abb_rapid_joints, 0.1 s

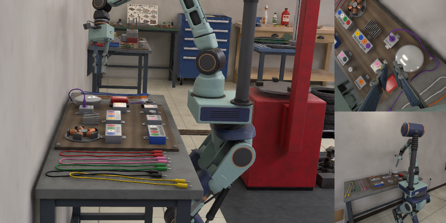R joints 27 20 9 97 19 71 -85, 486 -57 181, 0 37 -93, 86 -47 -19, 18. Torso joints 306. Base. Camera 440 2002 548, -12 -96 -25, -99 11 5
MoveAbsJ [26.5,20.1,8.9,96.7,18.7,71.2,-85.1], vmax, fine, tool0;
g_MoveTo 17.7;
Set_torso [305.9];
Set_base [0.0,0.0,0.0];

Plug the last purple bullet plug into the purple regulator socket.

MoveAbsJ [23.7,19.4,6.5,96.7,12.2,73.8,-75.9], vmax, fine, tool0;
Set_base [-0.1,-0.1,0.0];
